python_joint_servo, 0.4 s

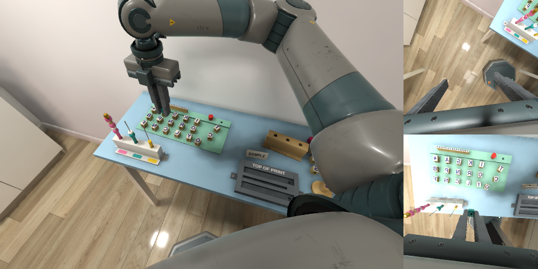R joints 94 23 -82 109 -83 98 -51, 526 -43 264, -1 -1 -100, -67 -74 1, 16. L joints 116 77 -85 117 -69 114 -135, 424 458 389, 0 0 -100, 0 -100 0, 128. Torso joints 835. Base. Camera 125 -23 643, 56 -21 -80, -35 -94 0
right.servo_j([1.641, 0.395, -1.430, 1.908, -1.444, 1.713, -0.884])
right.gripper.move(0.016)
left.servo_j([2.031, 1.342, -1.480, 2.049, -1.210, 1.992, -2.351])
left.gripper.move(0.128)
torso.move(0.835)
base.move(0.000, 0.000, 0.000)

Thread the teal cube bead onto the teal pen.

right.servo_j([1.640, 0.106, -1.448, 1.553, -1.507, 1.697, -1.085])
right.gripper.move(0.010)
left.servo_j([2.033, 1.340, -1.478, 2.050, -1.206, 1.993, -2.347])
